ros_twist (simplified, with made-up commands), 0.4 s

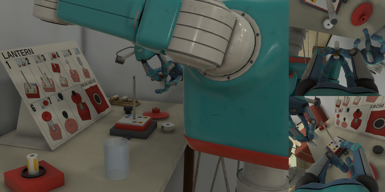R 415 -161 142, 23 92 -31, 27 -37 -89, 6, tips 0 23 85, 20 0 124, 0 43 123, -20 0 123. L 354 -83 179, -25 -45 -86, 97 -13 -21, 11, tips 0 12 123, 13 0 123, 0 -12 123, -11 0 123. Base. Camera -192 752 357, 57 -78 -24, -81 -59 0

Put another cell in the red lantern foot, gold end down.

right_twist: {linear: {x: 0.220, y: -0.037, z: -0.088}, angular: {x: -0.76, y: -0.99, z: 0.41}}
right_gripper: {position: 0.006}
right_thumb: {thumb_x: 0.000, thumb_y: 0.000, thumb_z: 0.000}
right_index: {index_x: 0.000, index_y: 0.000, index_z: 0.000}
right_middle: {middle_x: 0.000, middle_y: 0.000, middle_z: 0.000}
right_ring: {ring_x: 0.000, ring_y: 0.000, ring_z: 0.000}
left_twist: {linear: {x: 0.029, y: -0.005, z: 0.073}, angular: {x: 0.20, y: -0.60, z: -1.13}}
left_gripper: {position: 0.000}
left_thumb: {thumb_x: 0.000, thumb_y: 0.000, thumb_z: 0.000}
left_index: {index_x: 0.000, index_y: 0.000, index_z: 0.000}
left_middle: {middle_x: 0.000, middle_y: 0.000, middle_z: 0.000}
left_ring: {ring_x: 0.000, ring_y: 0.000, ring_z: 0.000}
cmd_vel: {linear: {x: 0.000, y: 0.000}, angular: {z: 0.000}}
